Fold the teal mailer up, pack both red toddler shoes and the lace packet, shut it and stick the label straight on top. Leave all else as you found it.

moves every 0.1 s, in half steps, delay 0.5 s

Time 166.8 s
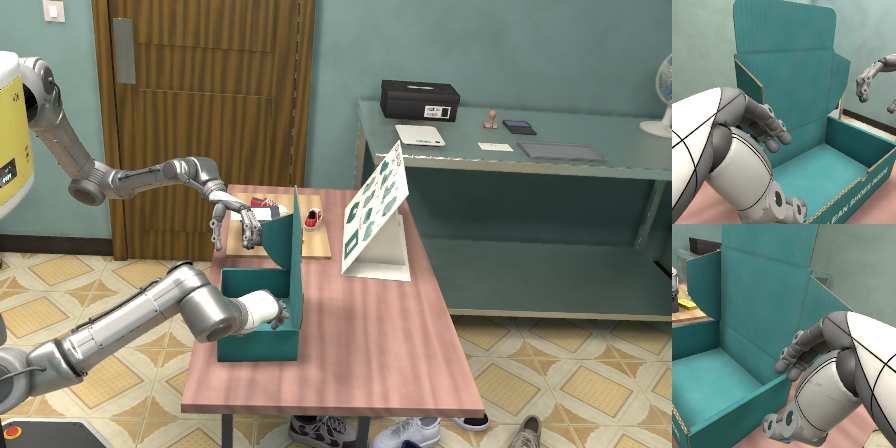C527 R478693512493582556581472551045t514520634i525581635m507581635r489582631e380680448 L455692589507579439408529526060t512487634i525411635m507411635r488411631e350687656

R570504491525516521500 L528508435533520496500e588484462
R570504491525516521500 L540510437532520500500
R571504496525516519500 L546512437531520502500
R569504495525516519500 L549518440533520502500
R558504509525514521500 L547532446529520501500
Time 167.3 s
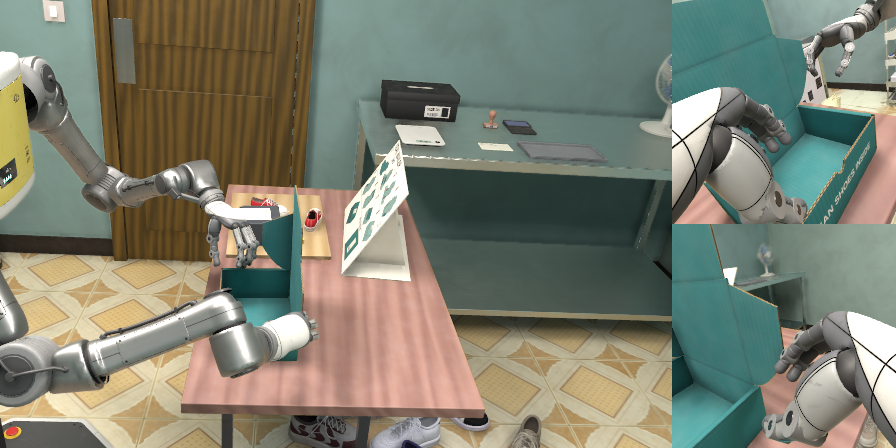C527 R498693509487562577592479532045t514520634i525581635m507581635r489582631e393676455 L457695571506594466418525552060t512487634i525411635m507411635r488411631e364687650

R536506537525512521500 L540560461523516501500
R514510568523510518500 L533586475516512501500
R492514590522508518500 L527600490511510499500
R482510587517506514500 L520592498506506500500
R485504552 L508568501
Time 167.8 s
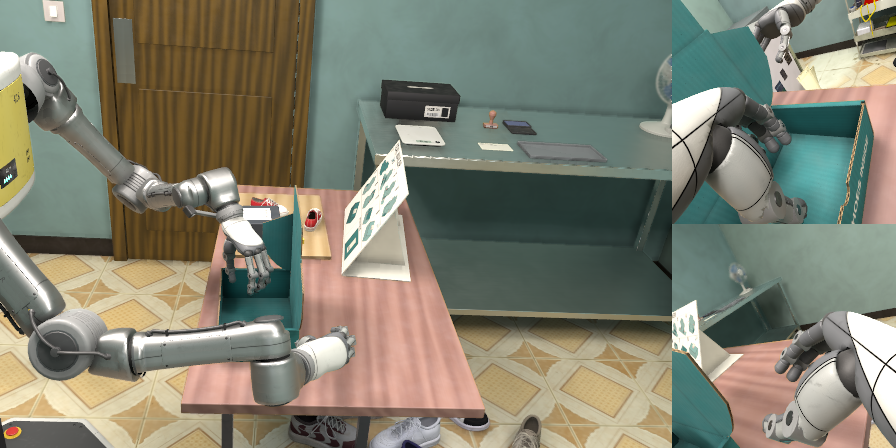C527 R516694510488539591598491517045t514520634i525581635m507581635r489582631e409667464 L469702557501600492429506570060t512487634i525411635m507411635r488411631e388678638

L500542500
R496498499500500500500 L497530501499500497500
L497524501
L497518503
hold
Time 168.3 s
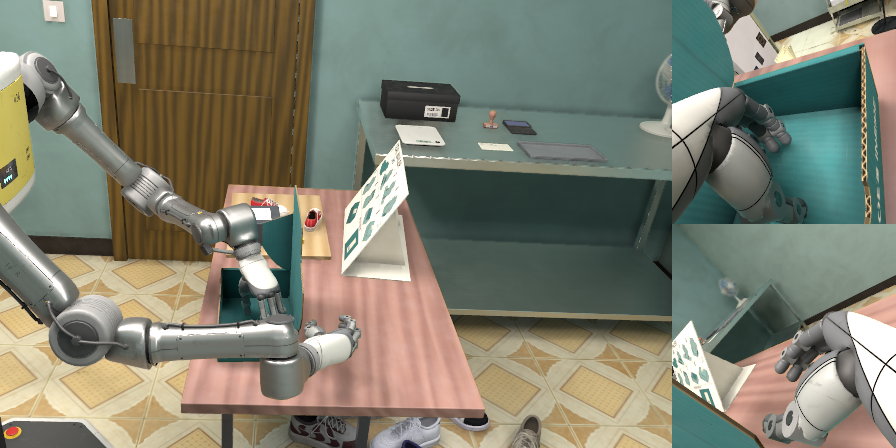C527 R515696527489525596599500511045t514520634i525581635m507581635r489582631e408671474 L475723555499600500433499575060t512487634i525411635m507411635r488411631e393678630

L497518503t500499501m500499501
hold
R492498499
R472498497 Lt500498501i500498501
R454496498 Lm500498501
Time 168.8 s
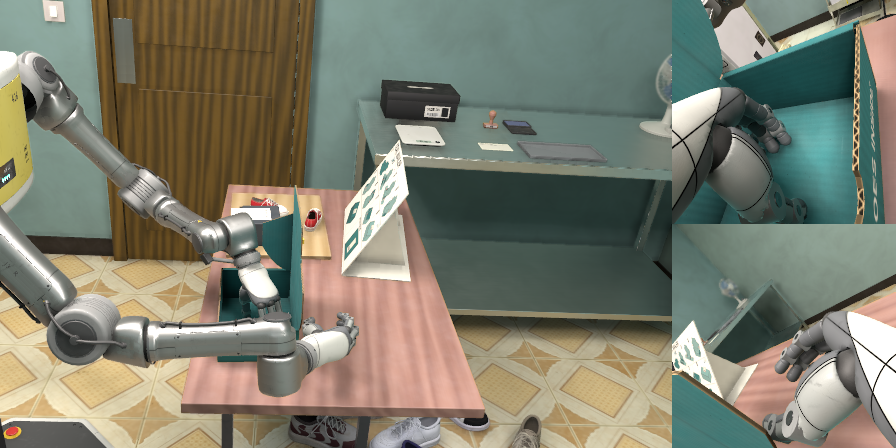C527 R514696526489525596599500511045t514520634i525581635m507581635r489582631e408671474 L475724554500600500434500575060t512488633i525412635m506412635r488411631e392678630

R446496497
R444494503 Li500497500m500497501
R447496514 Lt500498500
R451496526t499495500
R462494540t499492500 Li500496500
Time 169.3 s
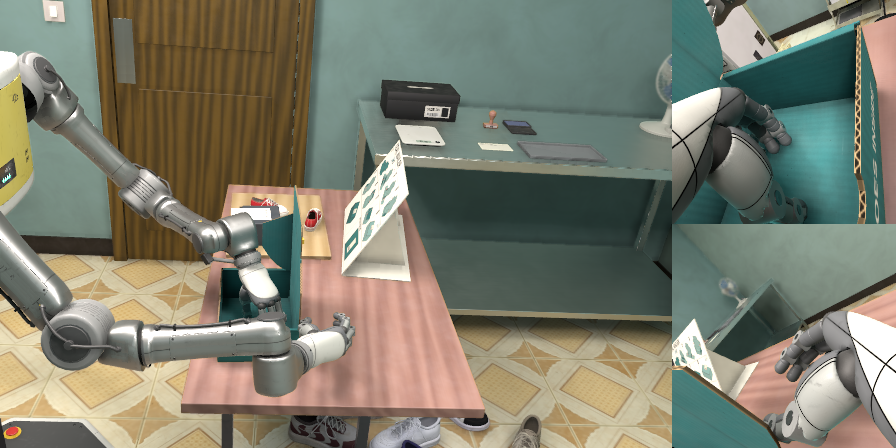C527 R510696526489525596599500511044t514521634i525581635m507581635r489582631e403676472 L475724554500600500434500575059t512488634i525413636m506412635r488411631e392678629

R472492552t498488501 Lt501497500m500496501
R485490558t498487501
R498490556t500499501i500498500m500498500r500497500 Li500496500
R510492547t501505500i500495500m500496500r500495500
R511494537t500501500r500495500 L497520503t501497500
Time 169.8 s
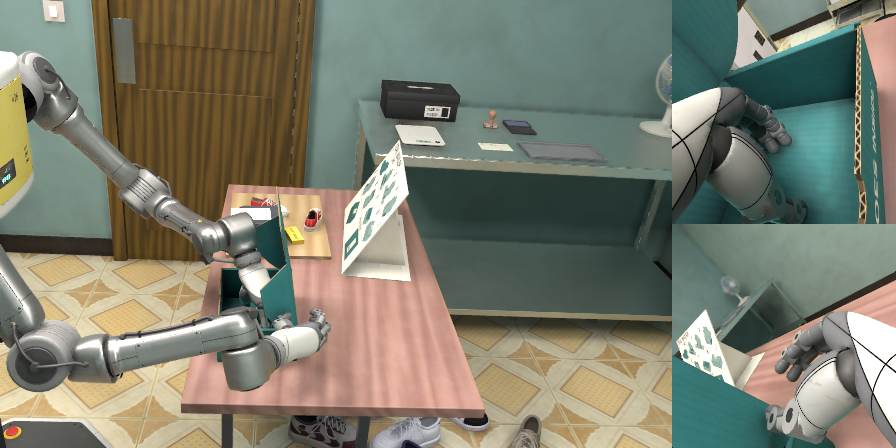C527 R497695530489525596599500511040t515526633i525581635m507581635r489582631e390684470 L475724554500600500434500575060t512488634i525412635m506412635r488411631e392678630

R504498527i500495500m500496500r500495500 Lm500496501
R496502520i500496500m500496500r500495500
R493504515i500495500m500496500r500495500 Li500498500
R496504513i500495500m500496500r500495500 Li500499500
Ri500495500m500496500r500495500
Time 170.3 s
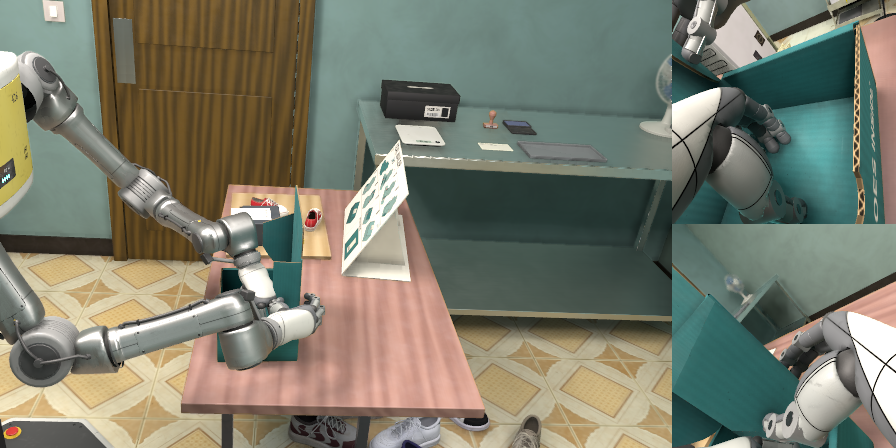C527 R497693541489525596599500512040t514522634i525577635m507578635r489577631e391685476 L475724554500600500434500575061t512488634i525410635m506412635r488411631e392678629

Ri500495500m500496500r500495500
Ri500495500m500496500r500495500
Ri500495500m500496500r500495500 Li501500500
Ri500497500m500496500r500500499
Ri500501500m500496501r500501499
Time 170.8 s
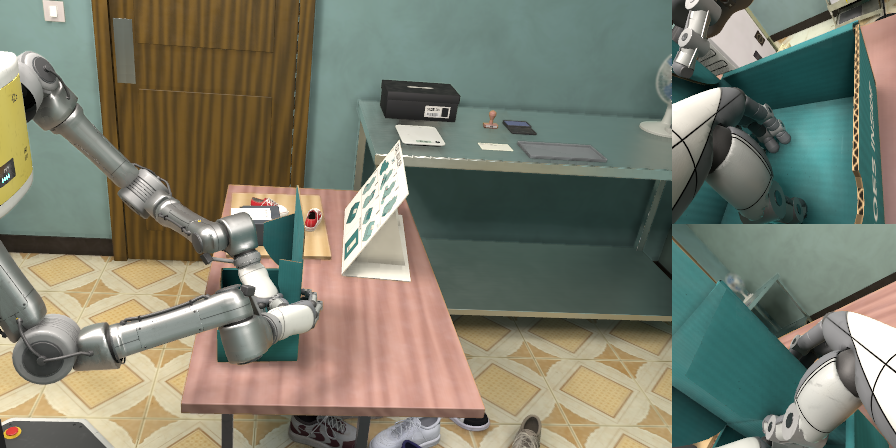C527 R496694544489525596599500512036t513519634i525570635m507572635r489569631e390686478 L475724555500600500434500575061t512487634i525410635m506411635r488411631e392678629

Rm500496500 Li500501501
Rt501507500i499496499m500499500
Rt502526495i498486495m499495497r500498500 Lt501496500i500501500
Rt504541487i497478491m499490494r500496499
Rt505544482i497475488m499486493r500495498
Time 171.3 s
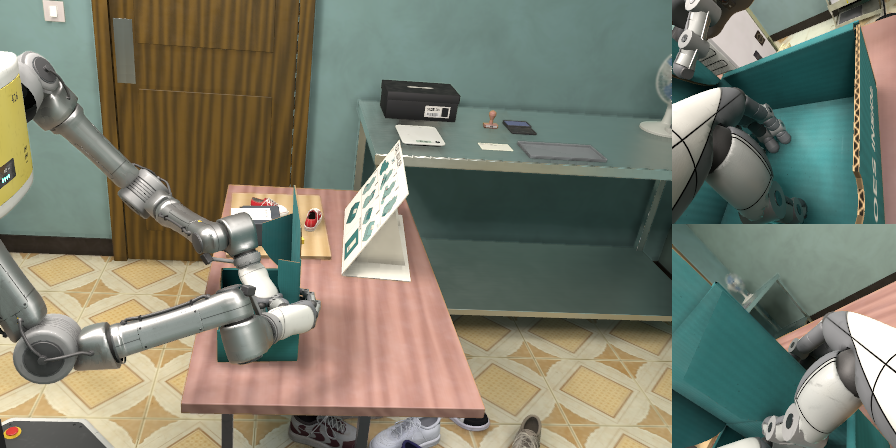C527 R496694544489525596599500512032t513518634i525566636m507566636r489567631e390686478 L475724555500600500433500575061t512487634i525410635m507412635r488411631e392678629

Rt501527488m500488495r500495498 Li499502500m500496502
Rt501528487i497475488m499485494r500497499 Lm500497502
Rt501529486i498474488m499484494
Rt501531485i497474487m500484493 Li500502500
Rt501532484i496475487m501484492r500498500
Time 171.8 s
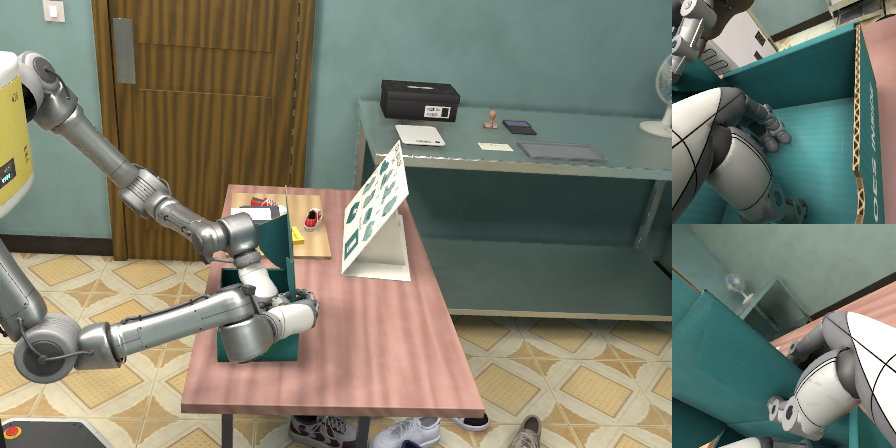C527 R496694545489525596599500511004t517539630i523558633m506561633r489564630e390686478 L475724555500600500434500575061t512487634i525410635m507411635r488411631e392679629

Rt500533484m499485492 Lt501495500
Rt500533484i495477488m496486493r500497499
Rt500520493i497487494m497492496r500499499
Rt500502499i500499499m500499499r500500499
Rt500500499i500501500m500501500r500501500
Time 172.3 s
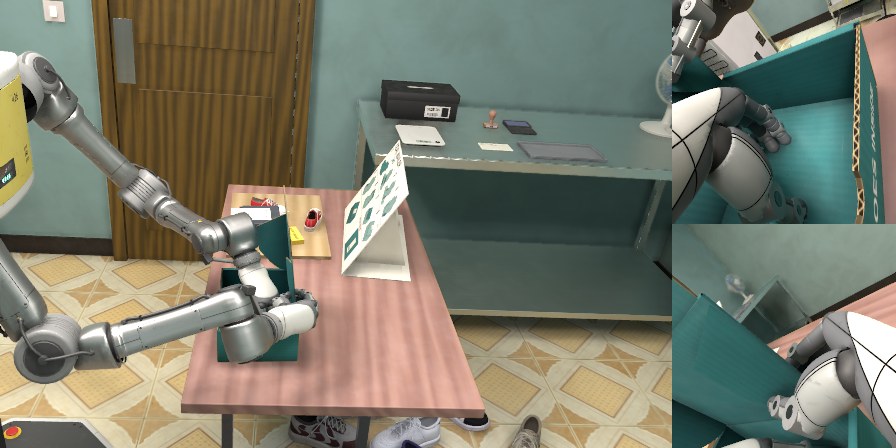C527 R496694544489525596599500511003t517537632i525555634m510557634r489562630e390686478 L475724554501600500433501575061t512488634i525412635m506411635r488411631e392679630

Rt500500499r500501500
Rt500499500i500500499m500500499r500501500 Lt501494501
Ri500500499m500500499r500502500
Rt500497500i500503499m501504499r500504500
Rt499492501i501513500m499512500r500509501 Li500499500
Rt498487502i501519500m497516500r500512501
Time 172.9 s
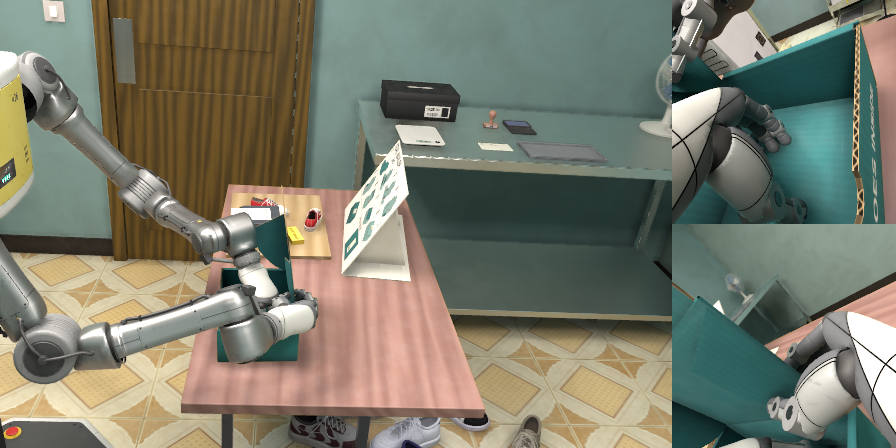C527 R496694544489525596599500511008t516535632i525557635m510559634r489563630e390686478 L475724554501600500434501575060t512488634i525412635m506411635r488411631e392679630

Rt498487502i500519500m498512501 Lt501495500
Rt498490501i499508500m498505501
Rt499494501i499500501r500501501 Lt501495499
R496500488t499492500i500501501m498504501r500505501 Lm500497501
R490496459t498490500i500506501m499508501r500508500
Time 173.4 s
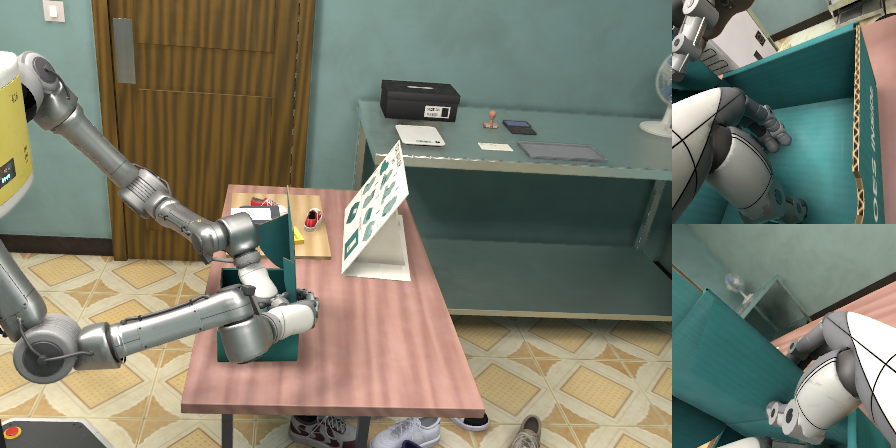C527 R496694544489525596599500511023t515528632i525567634m510568634r488570630e390686478 L475724555501600500434500575060t512487634i525412635m506411636r488411631e392678629

R489492431t498490499i500507500m499509500r500509500 L493500502500502500500t501494500
R493490420t499495499i500505500 L487460500503506497500
R496490421t501503500 L484426499508512490500t500499500m501499501
R496486423t501507500 L482412498510518482500t499504500m500502499
R493490437498496493500t501507500 L479426499514524477500m500503499
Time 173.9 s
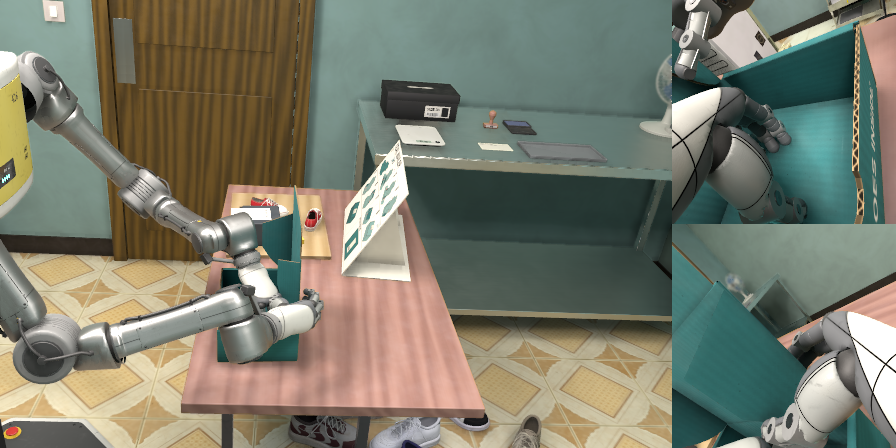C527 R496694542489525596599500511051t512513634i525580635m507579635r488579632e389686476 L475724555501600500434501575060t512487634i525411635m506411635r488411631e392679630

R487502462493488483500t501505500 L483436501514526475500
R484514484490482473500t501504500 L484442505516524476500m500502500
R484518492487480470500 L477440518516520476500
R483518494485480470500t500502500i500498500m500497500r500498500 L466446539515512480500
R481518494485480470500t500503500m500499500 L455460565511496487500
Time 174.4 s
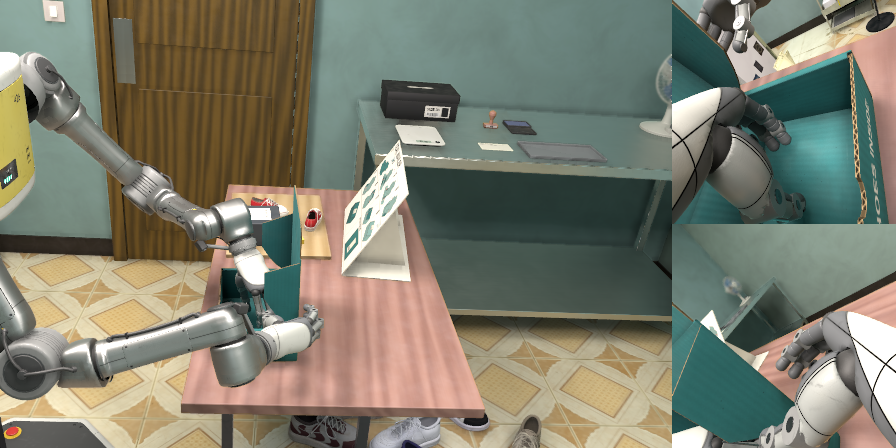C527 R494692521489525596599499512058t512512634i525586635m506586635r488587632e387684464 L472710555513599507443502582059t513485634i525411635m507410636r488411631e394676635

R481518494485480470500t501515498i499492499m500496499r500498500 L447478586504480493500
R481518494485480470500t500502500i500499500m500499500 L445488596501472498500
R481518494485480470500 L449492599502470501500
R482518492487480470500t499494501 L449494597501468503500
R482518492487480470500 L455494599501466503500
